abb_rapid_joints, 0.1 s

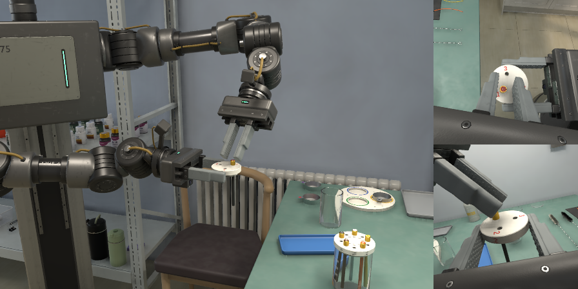R joints 52 -17 -84 66 26 -29 -137, 598 310 1065, 74 67 -3, 68 -74 3, 59. L joints 103 61 -104 96 -46 21 76, 602 325 1103, 34 -58 -74, -86 -51 0, 21. Torso joints 799. Camera 1279 -42 1349, -86 42 -28, 45 89 -2
T_ROB_R: MoveAbsJ [52.2,-16.8,-84.3,65.5,25.6,-29.5,-137.4], vmax, fine, tool0;
T_ROB_R: g_MoveTo 59.0;
T_ROB_L: MoveAbsJ [103.2,60.8,-104.1,96.5,-45.6,20.9,75.9], vmax, fine, tool0;
T_ROB_L: g_MoveTo 20.7;
Set_torso [799.0];

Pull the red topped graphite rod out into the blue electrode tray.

T_ROB_R: MoveAbsJ [52.2,-16.7,-84.4,65.5,25.8,-29.3,-137.4], vmax, fine, tool0;
T_ROB_R: g_MoveTo 49.1;
T_ROB_L: MoveAbsJ [98.0,64.5,-104.3,94.9,-33.8,27.7,71.2], vmax, fine, tool0;
T_ROB_L: g_MoveTo 19.3;
Set_torso [800.0];
